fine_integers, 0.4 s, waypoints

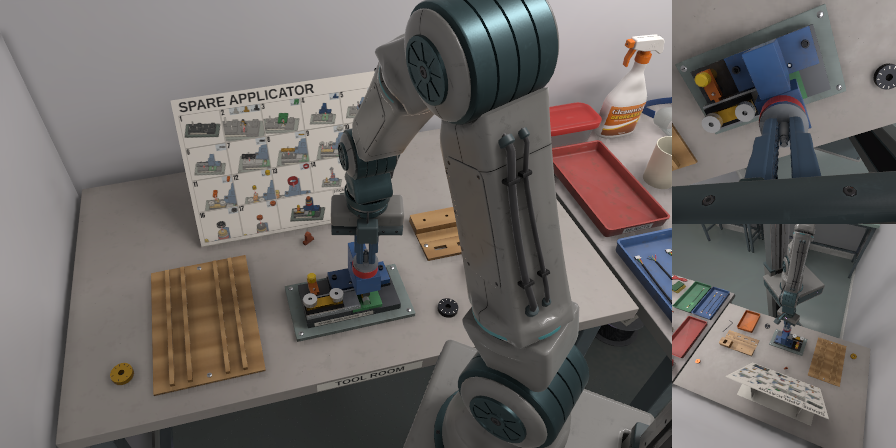R 340 -207 954, 0 0 -100, -91 -41 0, 9. Base. Camera 102 371 1677, 31 -62 -72, -90 -43 -2
34019,-20698,95411,-26376,17038,-10,920,0,0,0

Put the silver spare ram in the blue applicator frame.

34034,-20701,95405,-26415,16977,-14,2420,9,-1,1
